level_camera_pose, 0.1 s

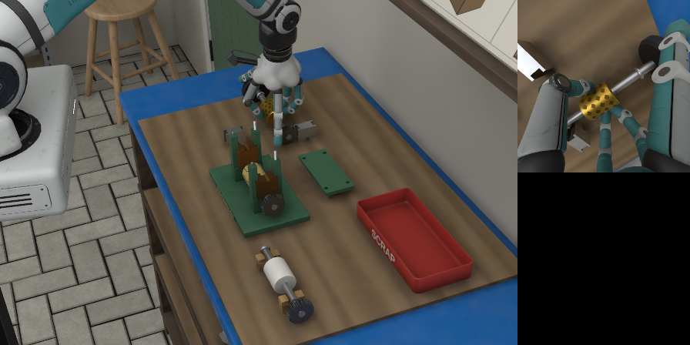R -18 946 1557, -6 98 17, 94 0 34, 34, tips 0 -37 145, 111 -38 131, 8 17 146, -8 17 147, -106 -37 135. Base. Camera 986, -3 58 81, 100 6 0
R495736639494598517594500534034t500500500i500500500m500500500r500500500l500500500 B500500500

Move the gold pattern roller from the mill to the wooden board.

R495737639494598517594500535053t500490500i501501499m511510499r489510499l496501497
